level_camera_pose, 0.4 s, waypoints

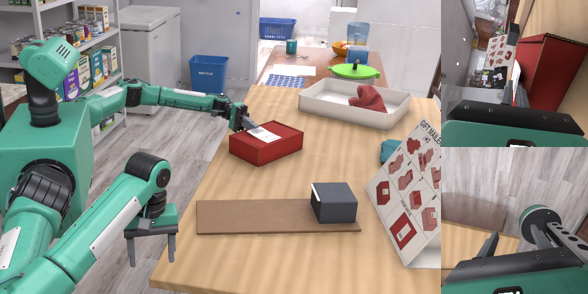R -139 674 875, 0 100 0, -98 0 -21, 72. L 141 748 1780, 65 17 -74, -12 99 12, 9. Base. Camera 838, 1 42 91, 100 -1 0
R465668469500600500402500479072 L535687695565517426488599512009 B500500500

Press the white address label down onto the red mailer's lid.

R465669469 L534686696565517426489599513010
